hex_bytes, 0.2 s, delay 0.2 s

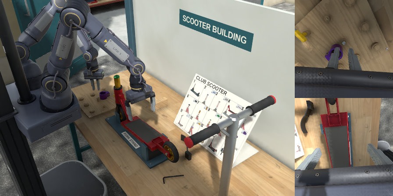R -62 762 1061, 6 99 -10, -84 0 -55, 110. L -357 897 1530, 0 100 0, -99 0 12, 20. Base. Camera 1723, -3 54 84, 100 5 0

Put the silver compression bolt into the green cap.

8008008008008008000008028028D8800800800D0E800800800
